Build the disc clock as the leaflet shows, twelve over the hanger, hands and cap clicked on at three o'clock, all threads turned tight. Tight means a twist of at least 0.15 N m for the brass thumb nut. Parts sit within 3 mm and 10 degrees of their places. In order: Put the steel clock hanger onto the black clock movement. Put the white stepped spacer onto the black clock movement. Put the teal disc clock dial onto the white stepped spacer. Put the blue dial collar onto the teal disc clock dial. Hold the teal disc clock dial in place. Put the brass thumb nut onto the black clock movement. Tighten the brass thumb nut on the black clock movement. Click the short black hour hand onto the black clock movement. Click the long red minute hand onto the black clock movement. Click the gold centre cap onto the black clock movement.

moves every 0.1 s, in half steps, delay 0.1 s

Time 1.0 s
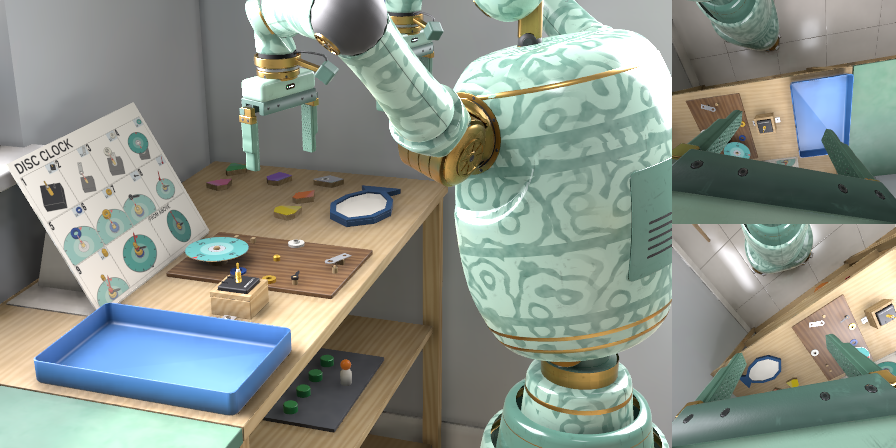C521 R532629744501600500432500426110e589578789 L481628660501600499432500426110e507561594

hold
B500500502
B500498509
B500496518
B501494527
B501493535
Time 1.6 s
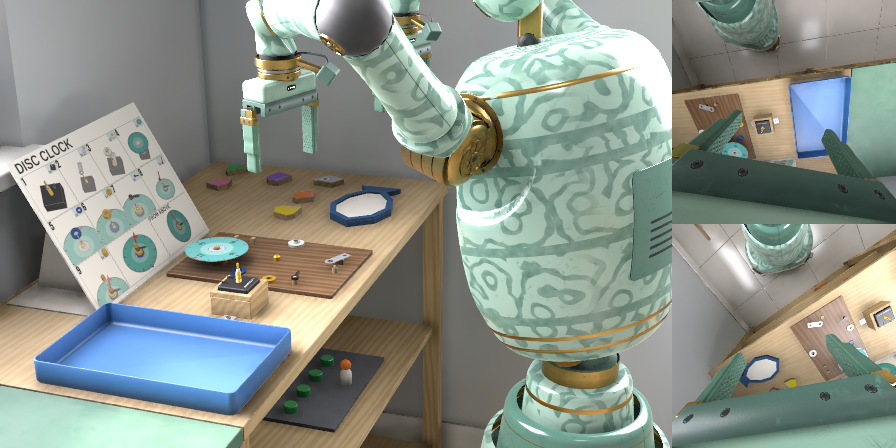C521 R531629743501600500434500425110e586578789 L482628657501600499434500425110e509561592

R500500500 L500500500 B501491544
B501490552
B502488559
B502486566
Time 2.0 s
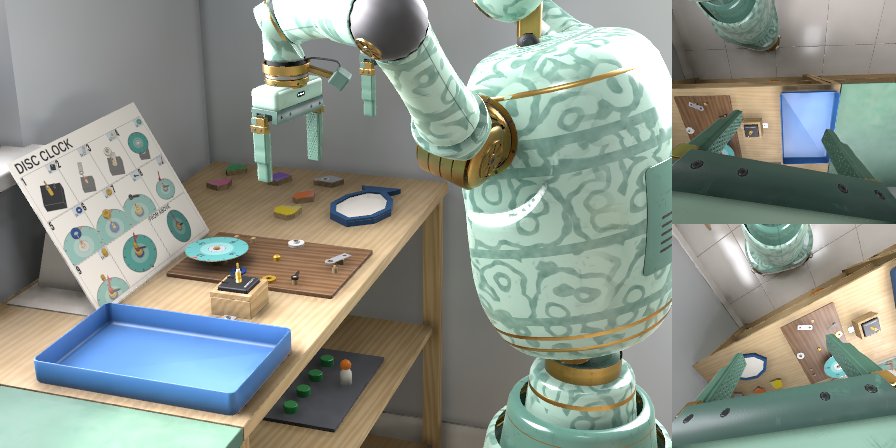C521 R525629738501600500442500419110e574578789 L485628648501600499442500418110e521561584

B502485572
B503484577
B503484581
B503484583
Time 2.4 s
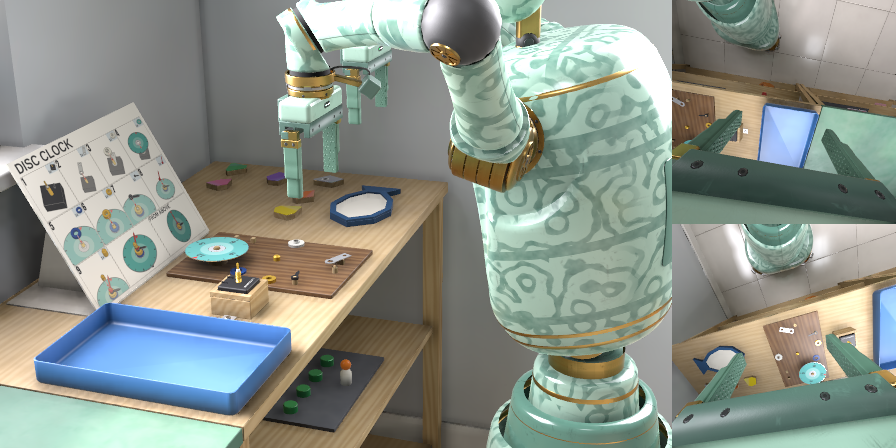C521 R515629725501600500462500408110e552578787 L495628629501600500462500408110e542561575

B503483585
B503482587
B502482587
B502483585
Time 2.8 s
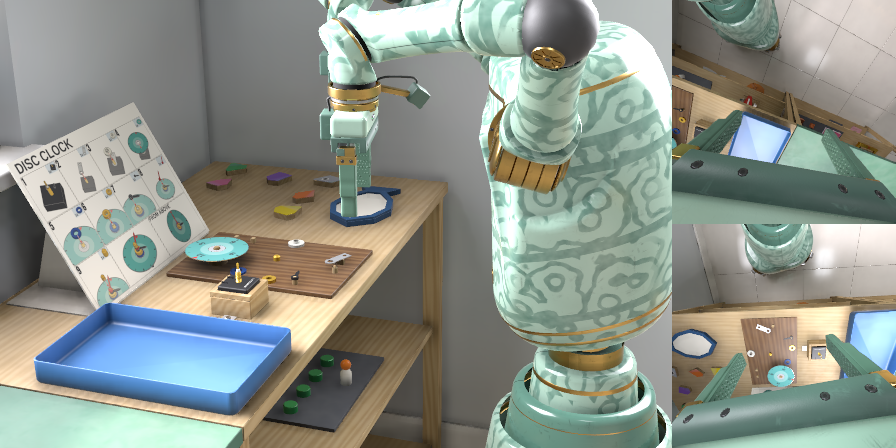C521 R507629711501600500482500402110e528578778 L509628613501600500482500402110e569561570

B503483583
B503484580
B503485576
B502485571
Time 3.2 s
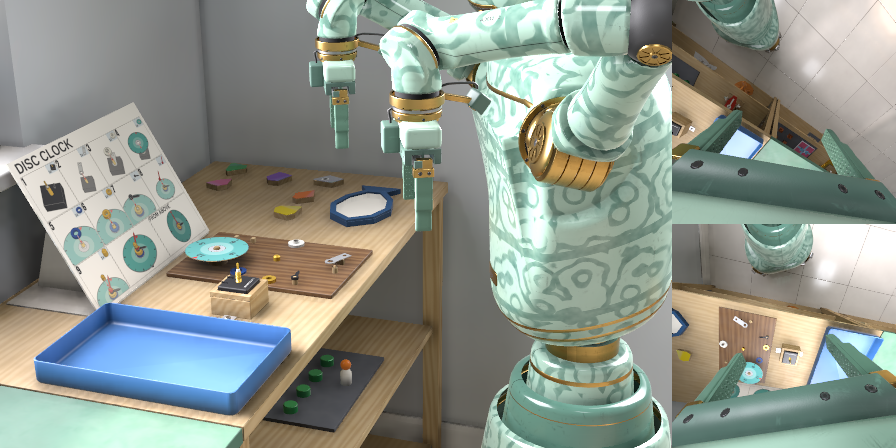C521 R502629692501600500509500400110e507578763 L530628597501600500509500400110e597561572

B502486565
L501498501 B502488559
B501490551
B501491544
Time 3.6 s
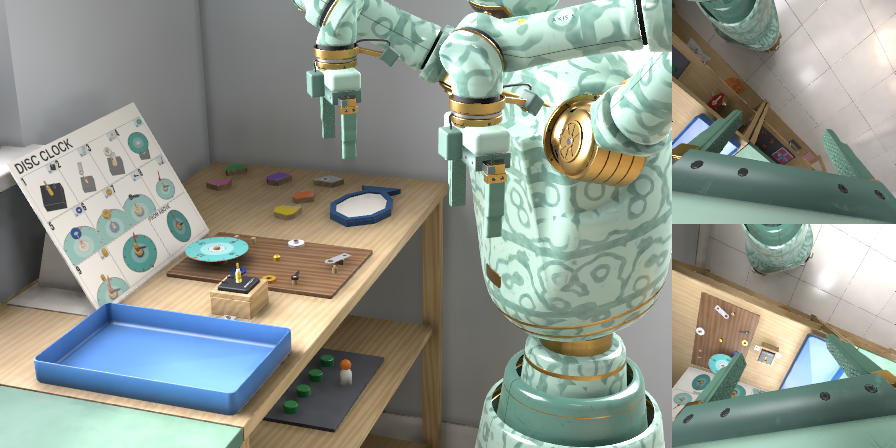C521 R502629678501600501528500404110e493578749 L548627590501600500528500404110e618561578

B501493534
B501495526
B500497517
hold
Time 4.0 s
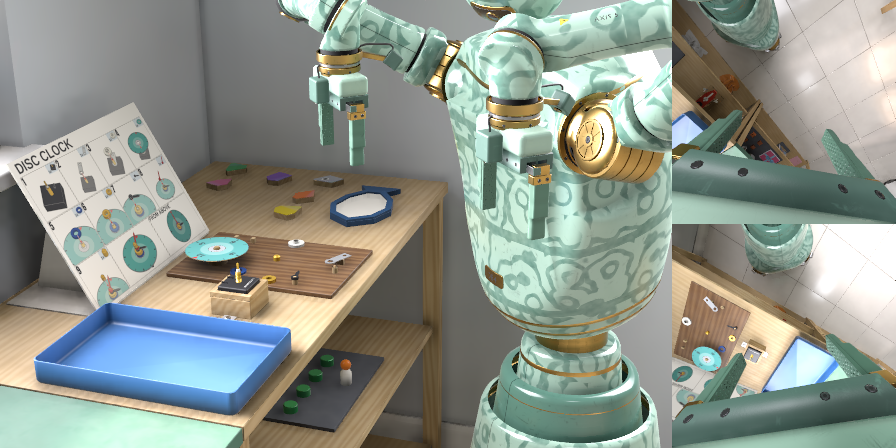C521 R504629670501600501538500407110e487578740 L558628587501600500538500408110e629561583

hold
hold
hold
hold
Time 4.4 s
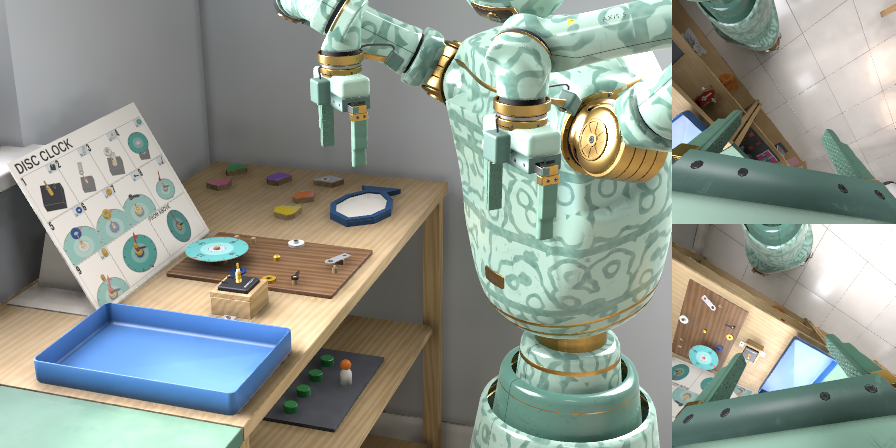C521 R504629669501600501539500408110e487578739 L559628587501600500539500408110e630561584

hold
R501490501e504490501 L501490501e500482511
R503472503e510472504 L503474503e501456523
R506454503499500501500e517454505 L506456503499500501500e503438527
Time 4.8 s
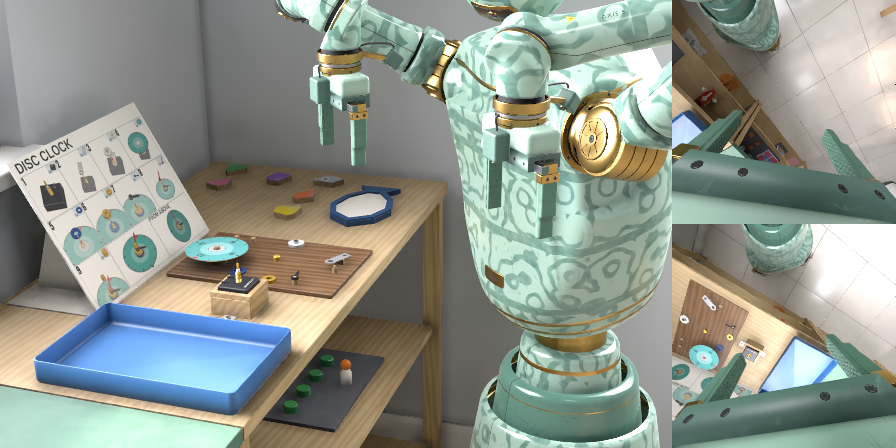C521 R504628669501600501539500408110e487577739 L559626587501600500539500408110e630560584

R506444503e520446505 L506444503e502434524
R503446500e519448503 L503444500e499438518
R499452499e517452502 L497450500e496442513
R497460500e514456502 L497460500e495448506
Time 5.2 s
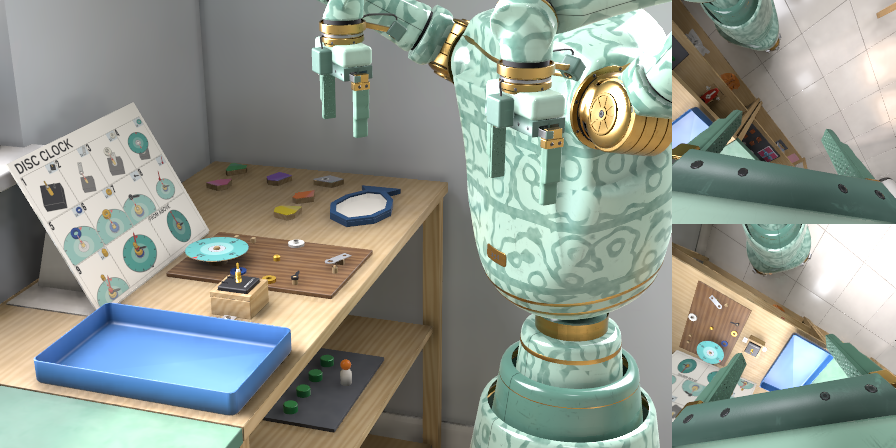C521 R505618669500600500539500408110e491567740 L560616587500600500539500408110e631547589

R497466500e513458501 L499466499e493452502
R499478499500500500500e508470500 L499480499500500500500e491462498
R499492499
hold
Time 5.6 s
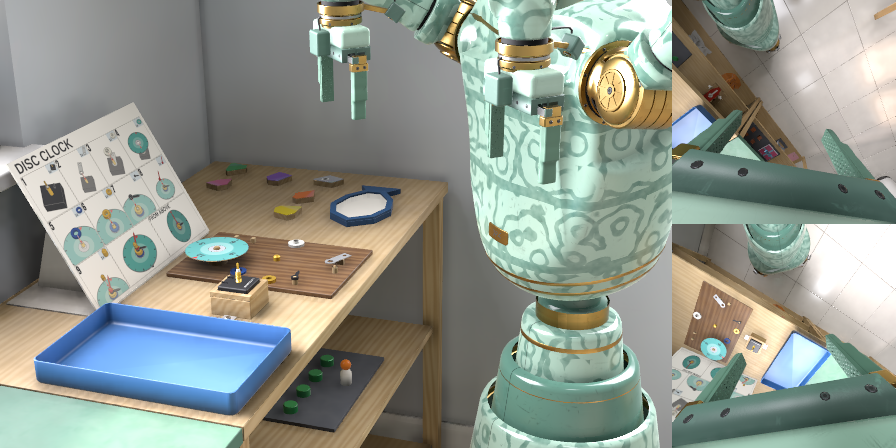C521 R504611669500600500539500408110e493558740 L560610587501600500539500408110e629537590

hold
R501498501500500500500 L501496501500500500500
hold
R502508507500508500460
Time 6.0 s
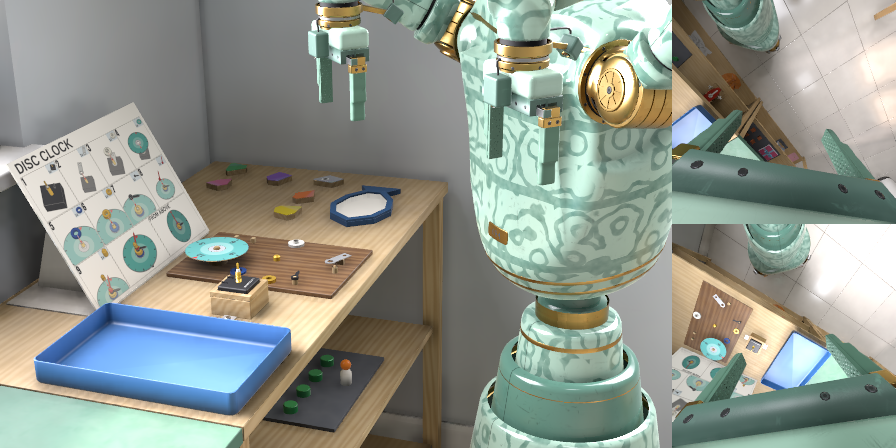C521 R504612669501600500539500408110e493558740 L559610587501600500539500408110e629536590

R501522520500522500460
R500542535500538500460
R501560550500552500461
R500576559500564500500
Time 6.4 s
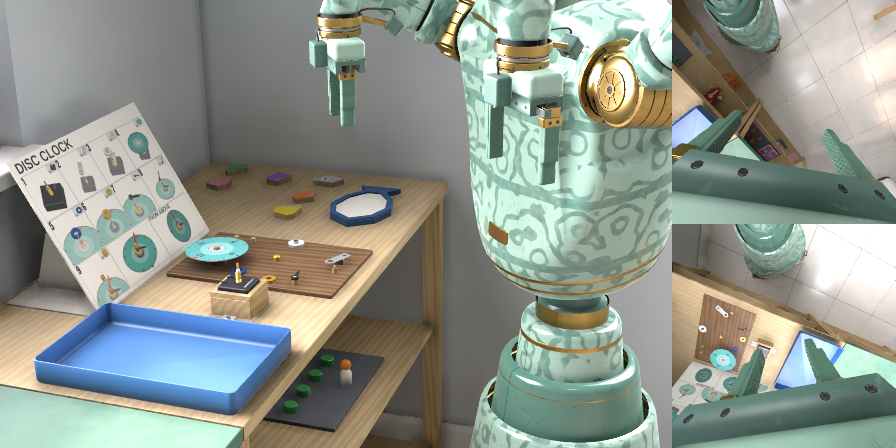C521 R504618674500600501521500402041e492561743 L559610587501600500539500408110e629536590

R500586568499574499500
R500598576499586499500
R501606585500594500500
R501610588500598500500
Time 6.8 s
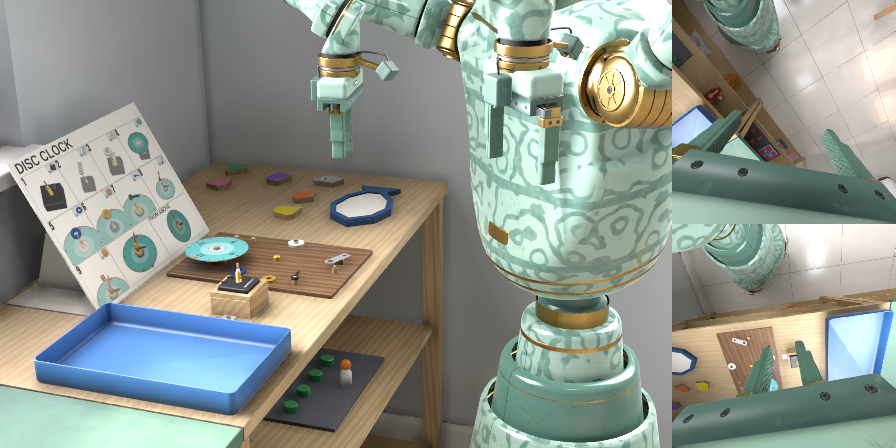C521 R504637688501600500466500406031e487573757 L559610587501600500539500408110e629536590

R502612592500602500500
R501614593500604500500
R501612593500606500500
R501608593500604500500
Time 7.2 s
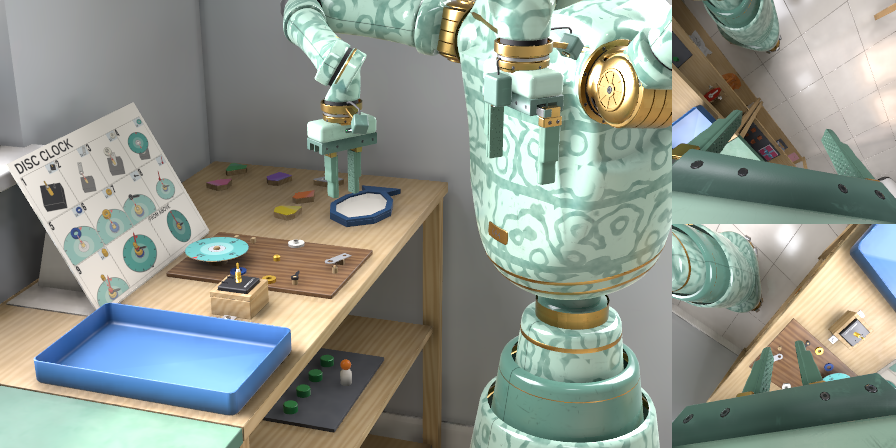C521 R505661707501600499412500453031e488589775 L559610587501600500539500408110e629536590

R502602592500602500500
R501594588500596500500
R501582582501590501500
R502568575501582501500
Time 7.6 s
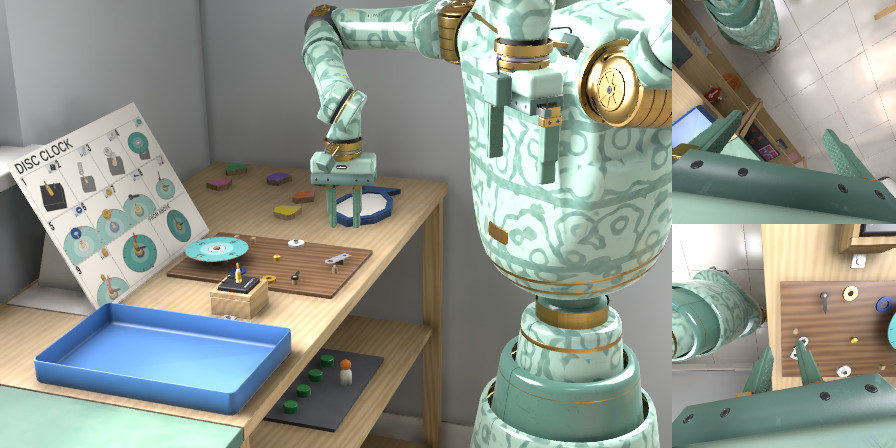C521 R505679723501600499401501515031e499603793 L559610587501600500539500408110e629536590

R503552565500572500500
R499534554500560500500
R499514543500546500500
R500502527500530500500
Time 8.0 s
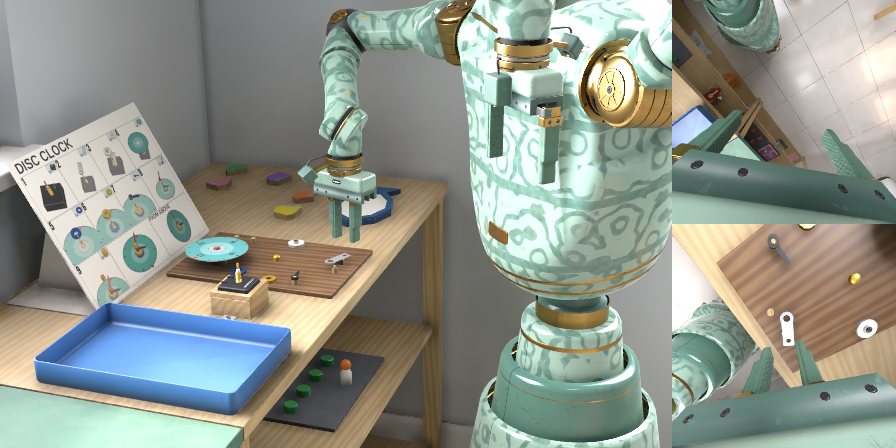C521 R505691738500600500425500566031e509607804 L559610587501600500539500408110e629536590

R500498511500514500500
hold
hold
R501506496
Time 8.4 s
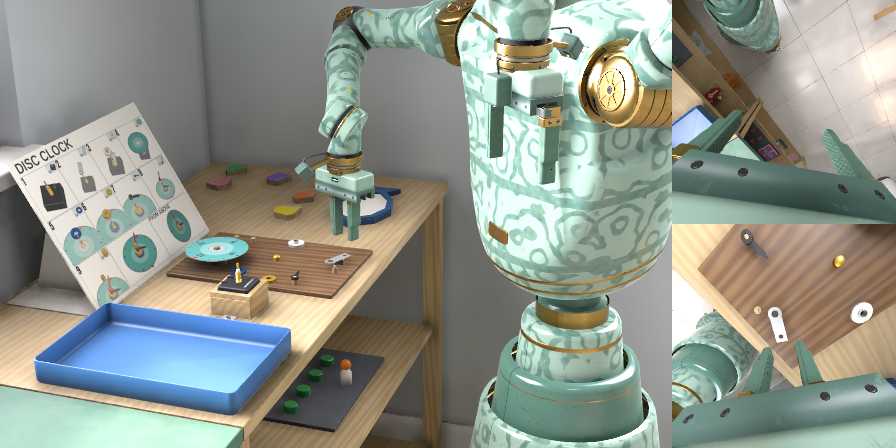C521 R505691741500600500432500573031e512607807 L559610587501600500539500408110e629536590

R501514493
R501524493
R500528494
R500530497
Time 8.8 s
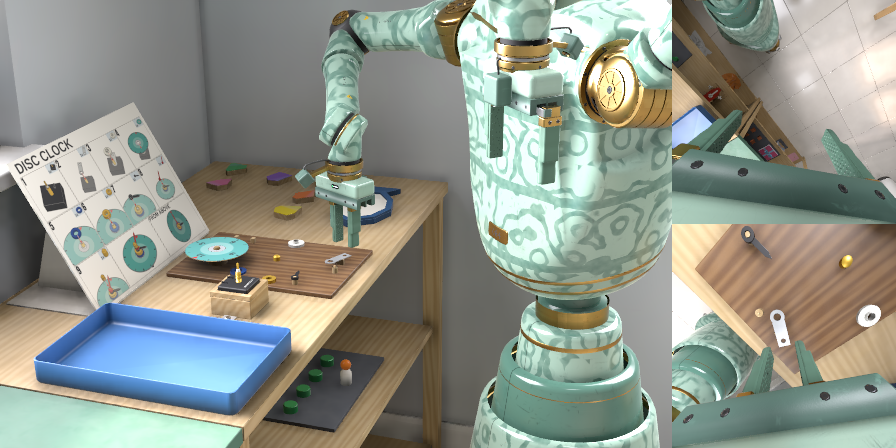C521 R505695740501600500431500573031e511608805 L559610587501600500539500408110e629536590

R499528499
R500520500e491504492
R500512500
R500506500
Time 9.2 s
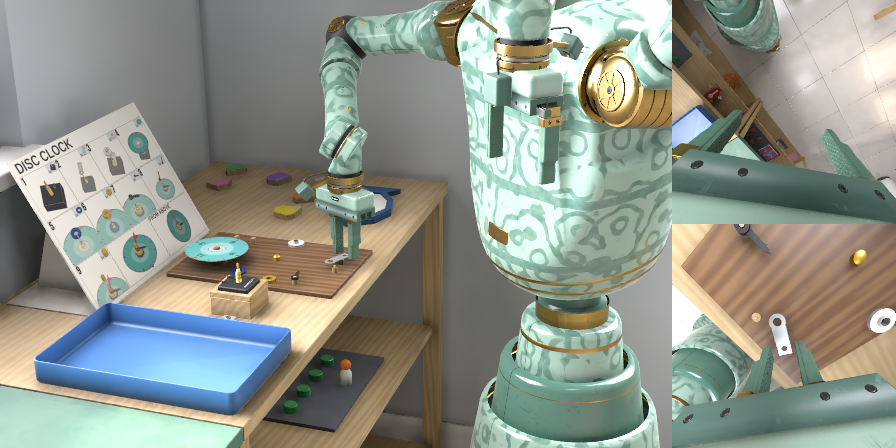C521 R505700739501600500431500573031e509610803 L559610587501600500539500408110e629536590

hold
hold
R500498500499500501469
L500500500
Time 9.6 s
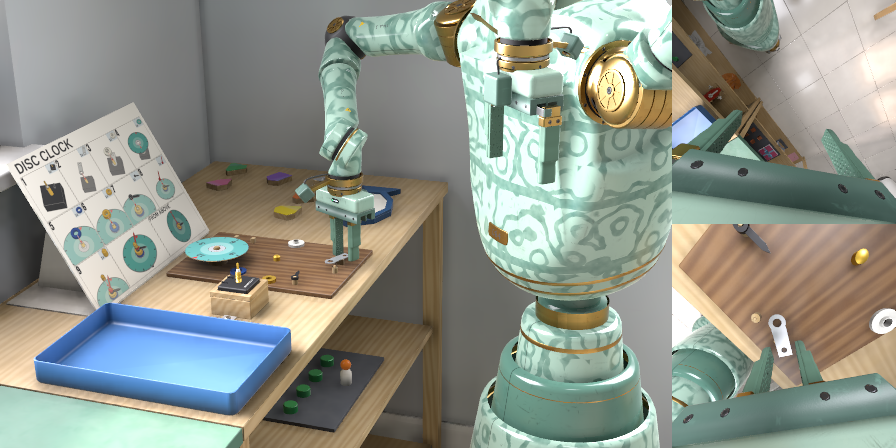C521 R505701739500600500431500573031e508610802 L559610587501600500539500408110e629536590

hold
hold
hold
hold
R501472501
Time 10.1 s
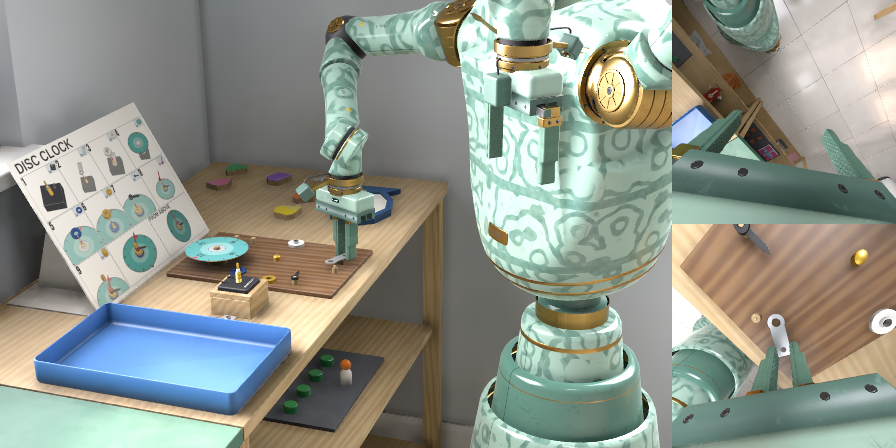C521 R505701739500600499431500573017e509610803 L559610587501600500539500408110e629536590

R500440500500498500500
R491416492500488500500
R479412484503476500500
R462432470503456500500
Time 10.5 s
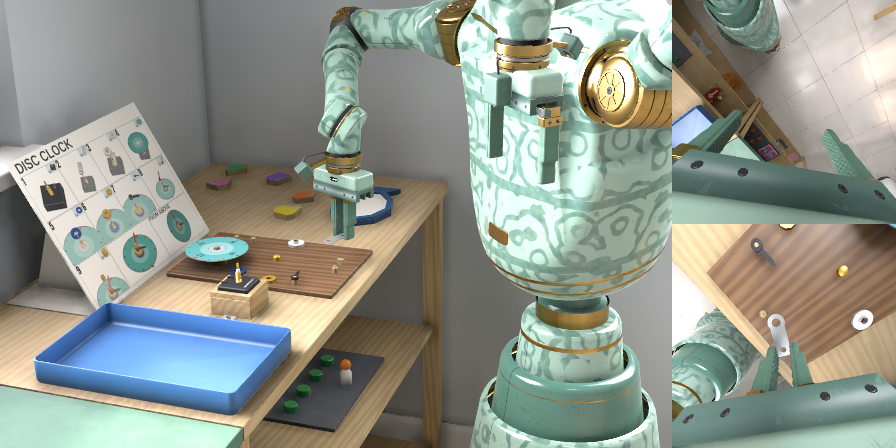C521 R504688738499600499428500569017e511607805 L559610587501600500539500408110e629536590

R445458460501438499500
R428482448500420500500e448486450
R418492441500410500500
R411496434500400500500
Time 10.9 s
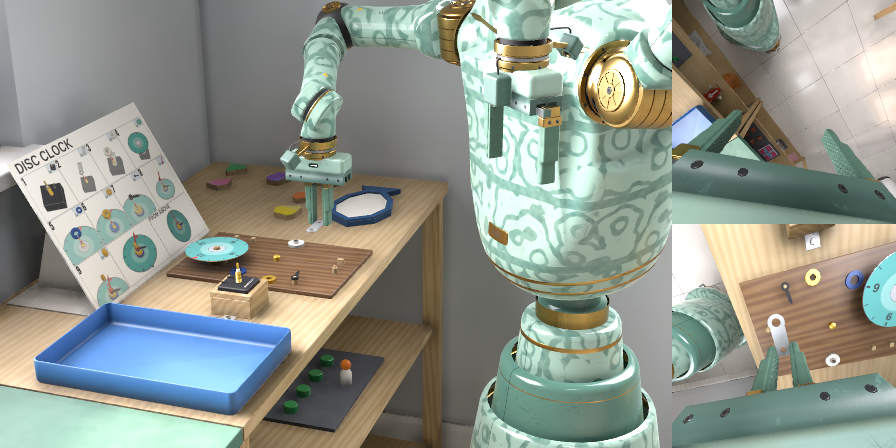C521 R492681730500600500404500528017e504603799 L559610587501600500539500408110e629536590

R406498430500396500500
R405498432499394501500
R407498433499394501500
R411498437499400501500
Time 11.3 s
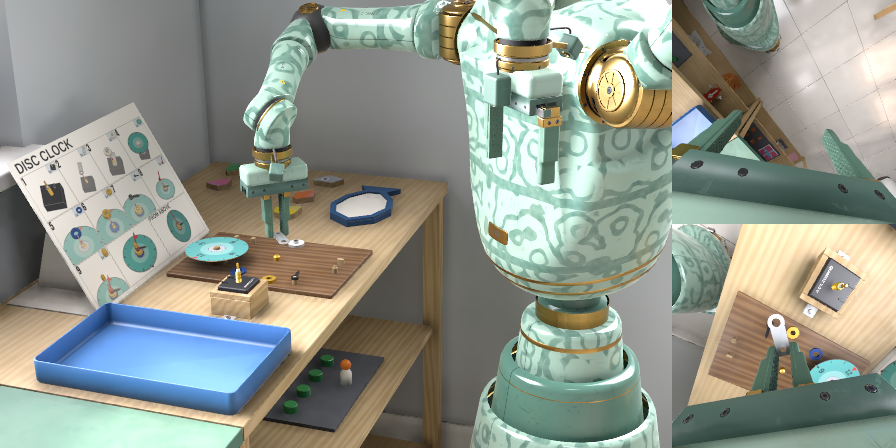C521 R475681718501600500406501465017e492601783 L559610587501600500539500408110e629536590

R420498443500410503500
R431498451500422503500
R445498460499436501500
R464498475499458501500
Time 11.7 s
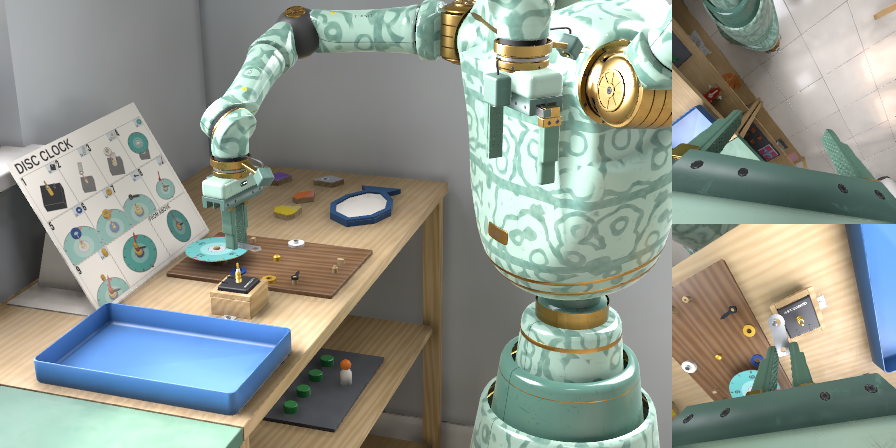C521 R456681704501600500452501412017e485599767 L559610587501600500539500408110e629536590

R482498487499478501500
hold
R499500499
hold
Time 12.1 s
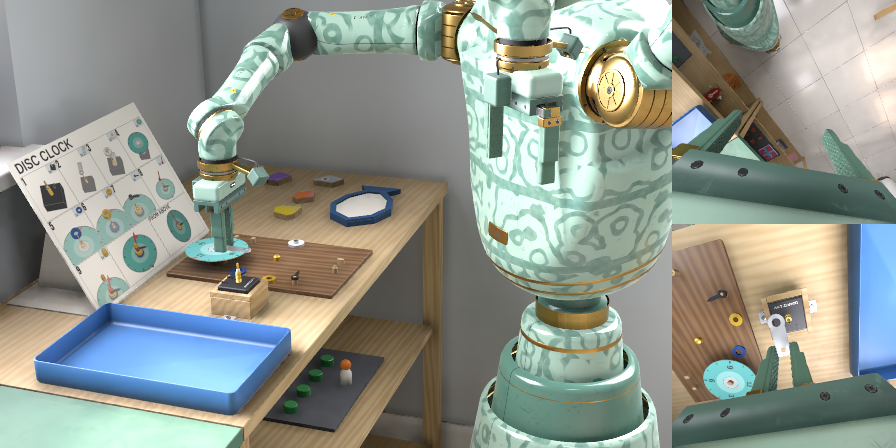C521 R452680702501600500465500406017e484599761 L559610587501600500539500408110e629536590

hold
R497498497
R493500493
R488506489
